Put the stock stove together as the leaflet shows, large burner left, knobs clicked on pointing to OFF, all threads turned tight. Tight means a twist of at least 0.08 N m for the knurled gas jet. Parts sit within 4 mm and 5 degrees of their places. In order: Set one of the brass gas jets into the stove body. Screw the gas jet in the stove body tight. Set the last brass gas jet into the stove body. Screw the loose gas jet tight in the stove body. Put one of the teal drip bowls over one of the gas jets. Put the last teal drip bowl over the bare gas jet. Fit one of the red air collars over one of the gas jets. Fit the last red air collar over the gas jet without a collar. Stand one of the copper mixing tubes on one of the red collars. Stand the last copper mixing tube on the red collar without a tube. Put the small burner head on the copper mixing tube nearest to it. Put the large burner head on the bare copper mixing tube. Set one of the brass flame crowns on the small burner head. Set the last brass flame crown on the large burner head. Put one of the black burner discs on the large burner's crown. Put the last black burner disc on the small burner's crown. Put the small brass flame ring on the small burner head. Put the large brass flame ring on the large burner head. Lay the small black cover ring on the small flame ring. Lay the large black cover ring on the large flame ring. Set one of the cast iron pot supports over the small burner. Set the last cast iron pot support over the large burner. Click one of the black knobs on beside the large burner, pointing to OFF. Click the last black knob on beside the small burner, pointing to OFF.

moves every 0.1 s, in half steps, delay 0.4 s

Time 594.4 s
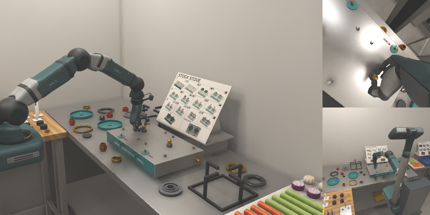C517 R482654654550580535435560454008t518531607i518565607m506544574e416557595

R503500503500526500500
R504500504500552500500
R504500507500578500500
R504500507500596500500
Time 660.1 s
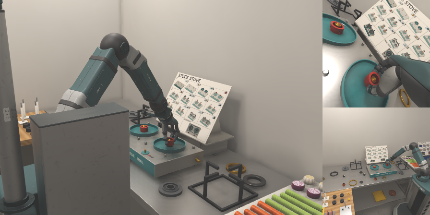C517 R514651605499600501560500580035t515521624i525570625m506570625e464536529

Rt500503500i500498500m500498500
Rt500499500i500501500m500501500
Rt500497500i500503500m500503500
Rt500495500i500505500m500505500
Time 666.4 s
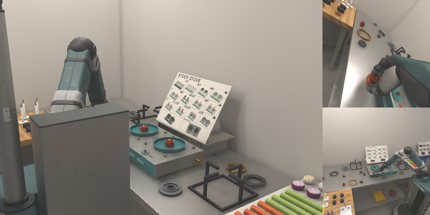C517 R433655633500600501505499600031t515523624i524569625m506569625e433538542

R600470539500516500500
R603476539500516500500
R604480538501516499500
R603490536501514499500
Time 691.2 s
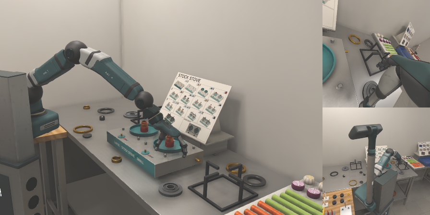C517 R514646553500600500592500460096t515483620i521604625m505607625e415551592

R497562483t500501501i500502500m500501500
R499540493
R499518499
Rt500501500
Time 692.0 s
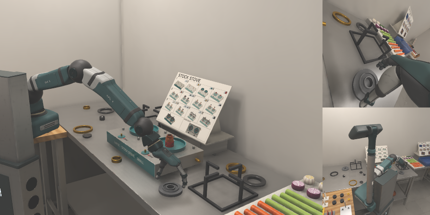C517 R514666539500600499589499454096t515489623i521606624m504607625e420567584

R499538501
R500538500
R500528500t500505501i500497501m500495500
R500516500
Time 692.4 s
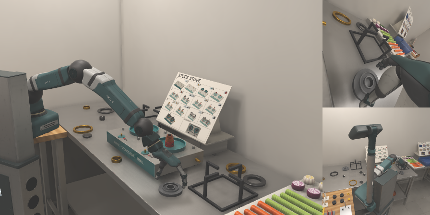C517 R514669539500600499589499454096t515487623i521606624m504607625e420568584

R500506500t500506501
Rt500506501i500493501m500495500
Rt500500501m500495500
R500504500i500496500m500495500
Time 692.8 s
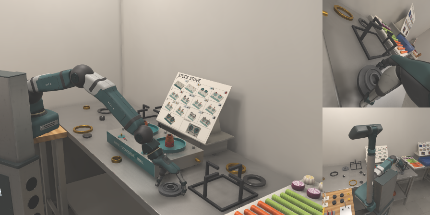C517 R514675539501600499589499454096t515490624i521604625m504604625e422572583

Ri500501500m500494500
hold
Rm500498500
Rt500512503i500491502m500496501
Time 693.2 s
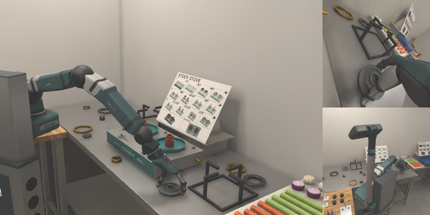C517 R514675539501600499589499454094t515491624i521599625m504601625e422572583

Rt500524504i500483502m500492501
Rt501534503i499477502m500488501
Ri499479501m500487500
Rm500488500
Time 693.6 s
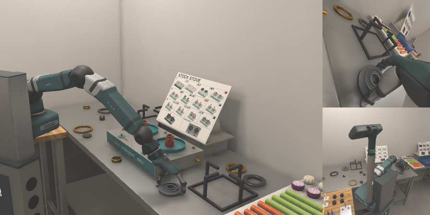C517 R514675539501600499589499454093t515492624i521599626m504599625e422572583

hold
R499492501
R499470501
R500440503
R501416507
R500408523500498500500
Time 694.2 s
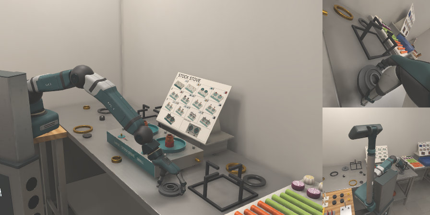C517 R514674539500600499589499454088t515495625i521597626m504598625e422572583

R500408545500494500500
R501416569500490500500
R501430586500486500500
R501446598500484500500
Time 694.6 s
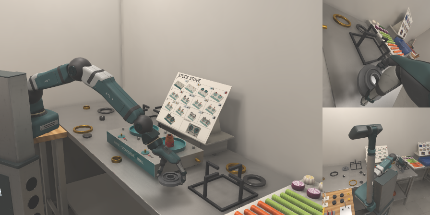C517 R514659541501600499589499455088t515495625i521597626m504598625e418561586

R502460605501484501500
R501466609501484501500
R502468610500482500500
R502470610500482500500
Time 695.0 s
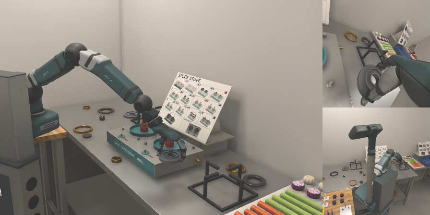C517 R514643558501600499593498464088t515495625i521597626m504598625e413548595

R501472612501482501500
R502478610501482501500
R502488607500482500500
R499506585500486500500
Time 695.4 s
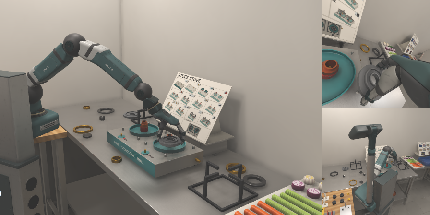C517 R514637582502600499597498476088t515495625i521597626m504598625e410540605

R500526548
R501530518
R501516507500500500500
R500502506500500500500
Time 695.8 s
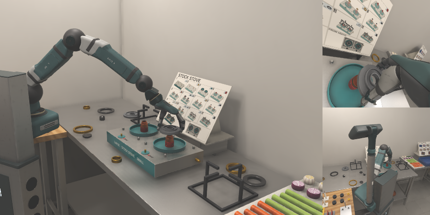C517 R514635603501600499599499489088t515495625i521597626m504598625e409537613

hold
R500498500
R501502499500498500500
R500508500497496500500
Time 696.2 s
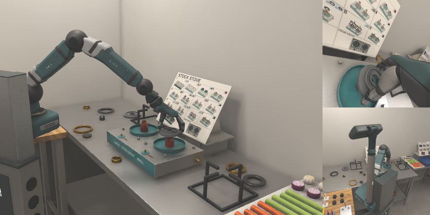C517 R514639605501600499599499489088t515495625i521597626m504598625e410539614

R499510501497496500500
R499510501
R500510500499498501500
R500508500
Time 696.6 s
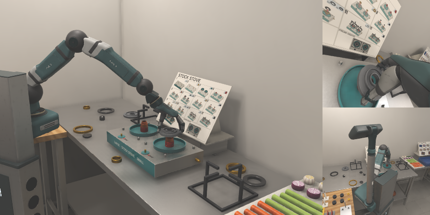C517 R514640605501600498600499491088t515495625i521597626m504598625e411539614

R500506500500500500500
hold
hold
Rt500530502i499479501m501488500
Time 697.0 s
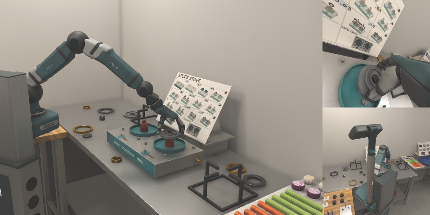C517 R514642605501600497600499492088t515495625i521597626m504598625e412541614

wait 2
R500502500
R500506500
R500506500
R500504500
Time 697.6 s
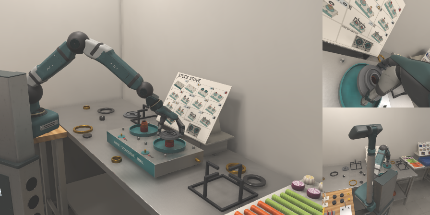C517 R514643605501600497600499492088t515494625i521597626m504598625e412541614

hold
Rt500515502i499490501m500494500
Rt500501500i500500501m500500501
Rt500498499i500502500m500502500
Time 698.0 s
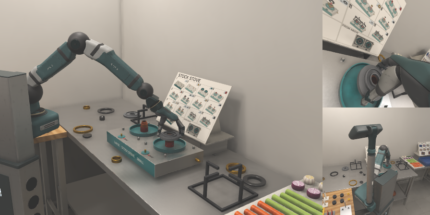C517 R514644605501600497600499492088t515494625i521597626m504598625e413541613

Rt500497499i500504500m500504500
Rt500493498i500508498m500509499
Rt501493497i500508497
Rt501497499i500505498
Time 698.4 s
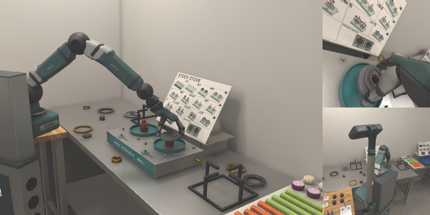C517 R514644605501600497600499492091t514493624i521598626m504599625e413541613

Rm500501500
Ri500502499
hold
hold
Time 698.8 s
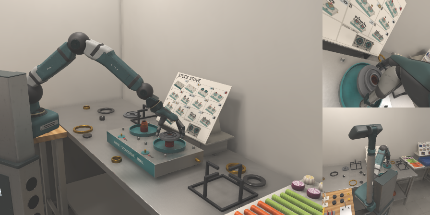C517 R514644605501600497600499492096t515486622i521605624m504607625e413541613

R499478499
R496456504t500499500i500505498m500502499
R484450527500496500500t500491495i500517491m500513492
R471458554500490500500t501487493i500517491
R458474577499486501500i500513492m500509494
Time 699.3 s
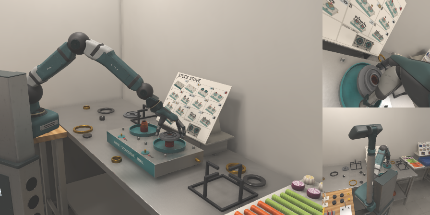C517 R514644605501600497600499492096t515487622i521602625m504607625e412541613

R450492592499482501500t499495496i500508494
R448502599499480501500t500498498
R447508603500480500500t499499499i500502498
R447508603500480500500t500500499
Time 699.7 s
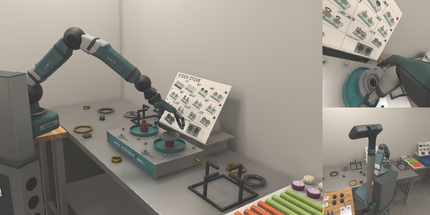C517 R510634613501600497600499497096t516477617i521614621m504618618e405534618

R445508601500478500500
R447508603499478501500
R447510603499476501500
R447510603500476500500
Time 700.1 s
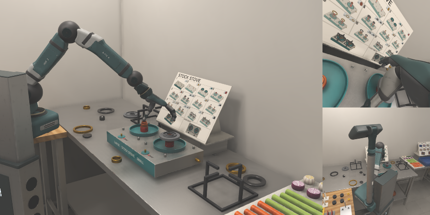C517 R498635634502600496599498512096t515474615i521619616m504619617e398529625

R447510603500476500500
R448508604500476500500
R453508606500476500500
R455510609500476500500
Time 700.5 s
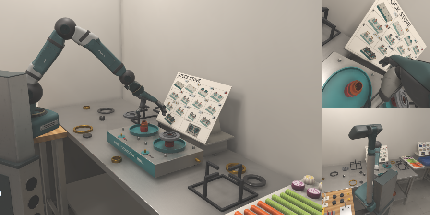C517 R487637655503600495596499529096t515475615i521619616m504619617e393526631

R460510610500476500500
R464508611500476500500
R468508613500476500500
R472508614500478500500
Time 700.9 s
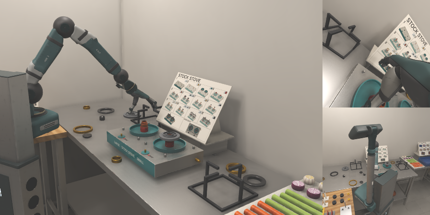C517 R476639677504600495589499546096t515475615i521619616m504619617e391526639

R475510614500478500500
R475510614501478499500
R477508613501480499500
R479508613501482499500
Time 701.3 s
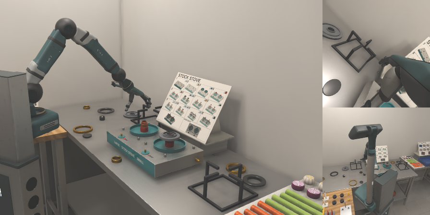C517 R469640700505600495579499561096t515475615i521619616m504619617e391529648

R479508613501482499500
R477508613500482500500
R478508612500482500500
R478512612501484499500
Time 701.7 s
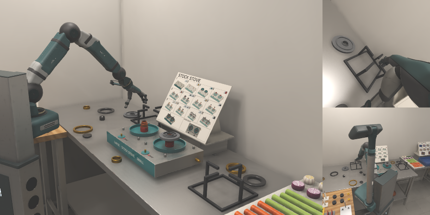C517 R464642724506600496568499573096t515475615i521619616m504619617e392536659

R479516610501484499500
R481528606501484499500
R482544599501486499500
R485566579501490499500
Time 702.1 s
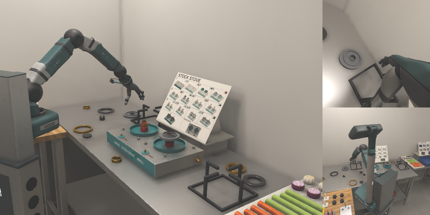C517 R460644748507600496558499582096t515475615i521619616m504619617e393545671

R490580555501494499500
R494574528
R499556510
R501530501501500499500
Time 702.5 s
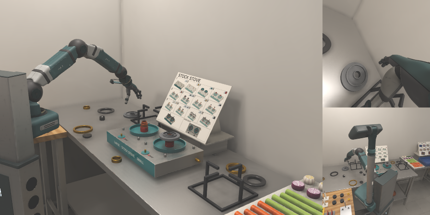C517 R456652770508600496549499587096t515475615i521619616m504619617e395562683

R500510500
R500500500501500499500
hold
hold
